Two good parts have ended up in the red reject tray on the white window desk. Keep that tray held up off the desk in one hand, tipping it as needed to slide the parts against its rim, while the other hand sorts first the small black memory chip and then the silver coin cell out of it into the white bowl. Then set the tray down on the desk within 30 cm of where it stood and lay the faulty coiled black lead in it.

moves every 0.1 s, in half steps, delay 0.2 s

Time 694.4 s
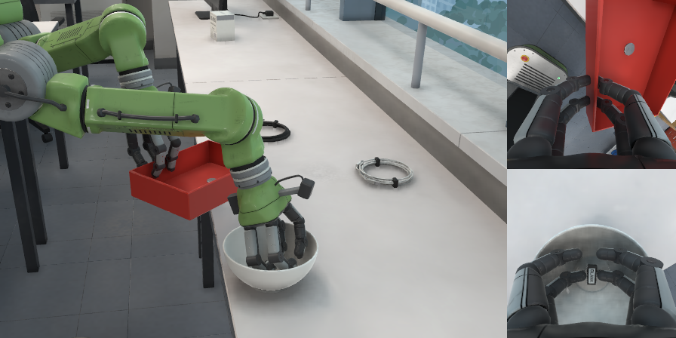C525 R517634446535593486463500407018t518481630i518515630m482516630r482484631e419561452 L461616499524595480573469439000t518506646i518492645m482492645r482506646e381572550

Ri500501500
hold
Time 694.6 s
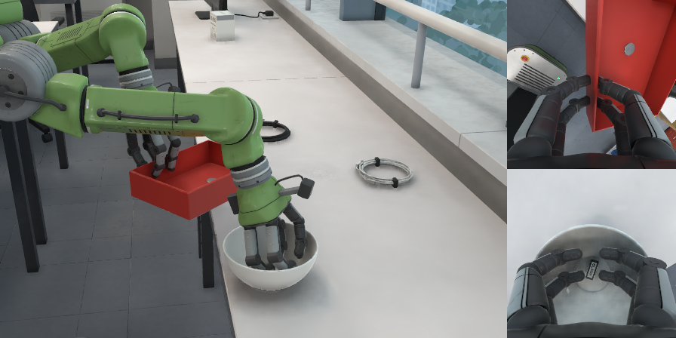C525 R517634446535593486463500407021t518481630i518518631m482518631r482482631e419561452 L460616499524595480573469439000t518506646i518492645m482492645r482506646e381572550

hold
R499486502
R499472502
R500446500
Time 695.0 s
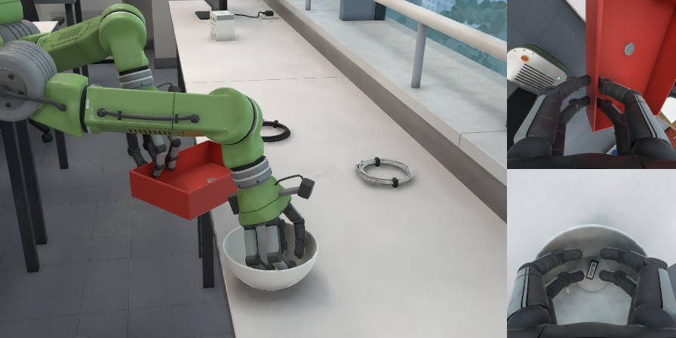C525 R517634446535593486463500407022t518481630i518519631m482518631r482481631e419561452 L461616499524595480573469439000t518506646i518492645m482492645r482506646e381572550

R497424500t500498500i500503500m500503500r500497500 Lt500474483r500462471
R494404508500498503500t500497500
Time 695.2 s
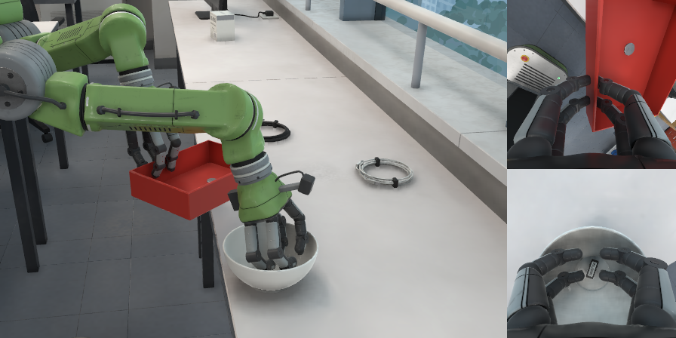C525 R517631446535593486463500407022t518481630i518519631m482518631r482481631e419560453 L461616499524595480573469439000t518506646i518492645m482492645r482506646e381572550

R485400519501496508500
R470422542502490520500t500499500
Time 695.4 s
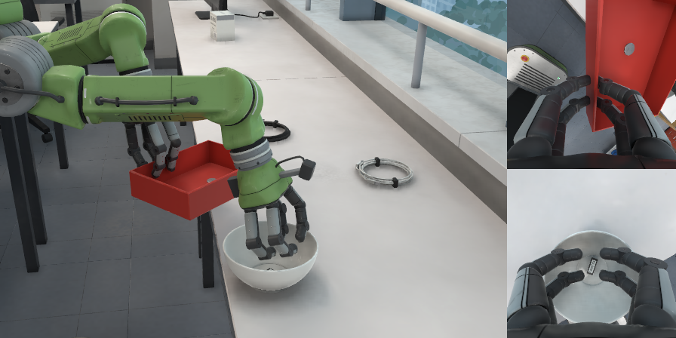C525 R517624446535593486463500407022t518481630i518519631m482519631r482481631e418558452 L461616499524595480573469439000t518506646i518492645m482492645r482506646e381572550

R455450564503484528500
R447478578503480535500
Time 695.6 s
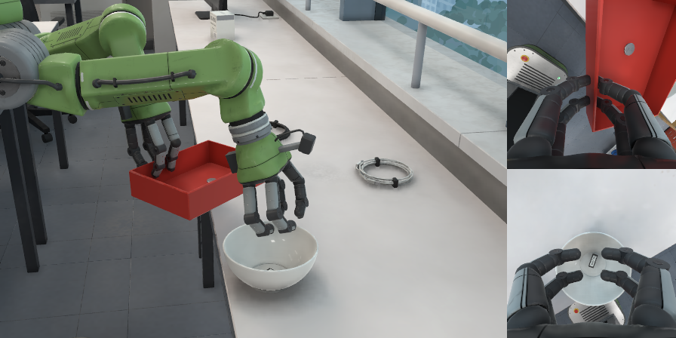C525 R516614448533593487464500407027t518479630i518521631m482521631r482479631e417556453 L460616499524595480573469439000t518506646i518492645m482492645r482506646e381572550

R444486581505480536500
R444492581505480536500
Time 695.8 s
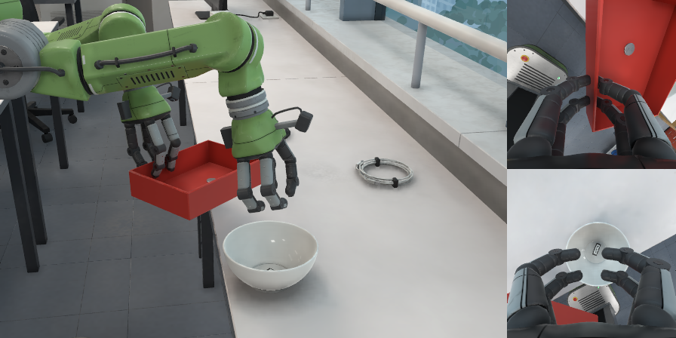C525 R511609454526596489469498405027t518478630i518522631m482521631r482479631e418553454 L460616499524595480573469439000t518506646i518492645m482492645r482506646e381572550

R443494580505480536500
R442492581505480536500
